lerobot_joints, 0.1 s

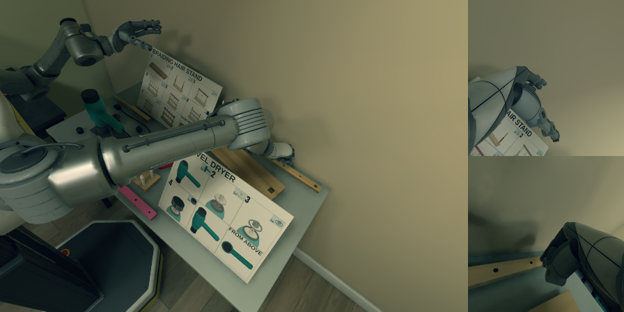R joints 88 43 -127 66 -135 50 -56, 783 -408 66, 26 -22 -94, 71 -62 34, 0, tips 23 48 87, 19 51 134, 6 47 80, -11 43 72. L joints 22 42 -4 136 -164 51 -60, 603 155 431, 61 -79 3, -78 -61 -13, 104, tips 9 10 133, 25 -112 135, 7 -113 135, -11 -113 131. Torso joints 730. Base. Camera 121 -585 861, 52 34 -78, 66 -75 11
{"right_j1.pos": 87.5, "right_j2.pos": 42.6, "right_j3.pos": -127.2, "right_j4.pos": 66.2, "right_j5.pos": -135.0, "right_j6.pos": 50.4, "right_j7.pos": -56.3, "right_grip.pos": 0, "right_thumb_x.pos": 22.6, "right_thumb_y.pos": 48.2, "right_thumb_z.pos": 86.9, "right_index_x.pos": 18.6, "right_index_y.pos": 51.3, "right_index_z.pos": 134.2, "right_middle_x.pos": 6.4, "right_middle_y.pos": 47.1, "right_middle_z.pos": 80.4, "right_ring_x.pos": -10.6, "right_ring_y.pos": 43.3, "right_ring_z.pos": 71.9, "left_j1.pos": 21.6, "left_j2.pos": 42.3, "left_j3.pos": -3.9, "left_j4.pos": 135.6, "left_j5.pos": -163.9, "left_j6.pos": 51.0, "left_j7.pos": -60.2, "left_grip.pos": 100, "left_thumb_x.pos": 8.8, "left_thumb_y.pos": 9.9, "left_thumb_z.pos": 133.1, "left_index_x.pos": 24.9, "left_index_y.pos": -112.5, "left_index_z.pos": 134.8, "left_middle_x.pos": 6.5, "left_middle_y.pos": -112.5, "left_middle_z.pos": 135.3, "left_ring_x.pos": -11.4, "left_ring_y.pos": -113.2, "left_ring_z.pos": 131.3, "t1.pos": 730.5, "forward.pos": 0.0, "left.pos": 0.0, "turn_left.pos": 0.0}

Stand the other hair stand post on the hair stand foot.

{"right_j1.pos": 84.6, "right_j2.pos": 39.8, "right_j3.pos": -126.6, "right_j4.pos": 60.5, "right_j5.pos": -134.7, "right_j6.pos": 49.0, "right_j7.pos": -57.7, "right_grip.pos": 0, "right_thumb_x.pos": 22.9, "right_thumb_y.pos": 48.1, "right_thumb_z.pos": 87.0, "right_index_x.pos": 18.6, "right_index_y.pos": 50.7, "right_index_z.pos": 134.5, "right_middle_x.pos": 6.3, "right_middle_y.pos": 47.0, "right_middle_z.pos": 80.3, "right_ring_x.pos": -10.6, "right_ring_y.pos": 43.2, "right_ring_z.pos": 71.6, "left_j1.pos": 21.6, "left_j2.pos": 42.3, "left_j3.pos": -3.9, "left_j4.pos": 135.6, "left_j5.pos": -163.9, "left_j6.pos": 51.0, "left_j7.pos": -60.2, "left_grip.pos": 100, "left_thumb_x.pos": 8.8, "left_thumb_y.pos": 9.9, "left_thumb_z.pos": 133.1, "left_index_x.pos": 24.9, "left_index_y.pos": -112.5, "left_index_z.pos": 134.8, "left_middle_x.pos": 6.5, "left_middle_y.pos": -112.5, "left_middle_z.pos": 135.3, "left_ring_x.pos": -11.4, "left_ring_y.pos": -113.2, "left_ring_z.pos": 131.3, "t1.pos": 730.5, "forward.pos": 0.0, "left.pos": 0.0, "turn_left.pos": 0.0}
